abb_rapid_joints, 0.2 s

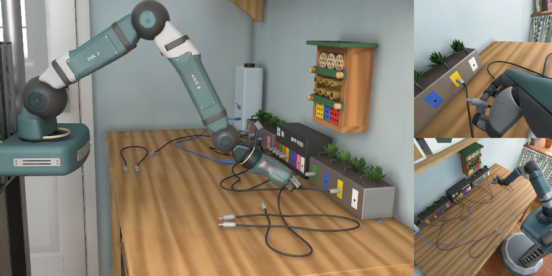R joints 6 48 105 -25 77, 722 -34 55, 61 53 -59, 50 -84 -23, 1, tips 18 35 107, 19 56 109, 6 46 61. Torso joints 649. Base. Camera 371 -1303 479, 9 97 -22, 100 -8 2
MoveAbsJ [6.1,47.9,104.9,-25.1,77.5], vmax, fine, tool0;
g_MoveTo 1.1;
Set_thumb [17.9,35.0,107.0];
Set_index [19.0,56.4,108.5];
Set_middle [6.5,45.8,60.6];
Set_torso [648.6];
Set_base [0.0,0.0,0.0];

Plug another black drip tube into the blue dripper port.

MoveAbsJ [3.9,47.6,99.4,-11.2,87.6], vmax, fine, tool0;
g_MoveTo 0.4;
Set_thumb [20.9,55.0,93.0];
Set_index [23.0,37.4,94.5];
Set_middle [6.5,45.7,62.0];
Set_base [-0.1,0.0,0.0];
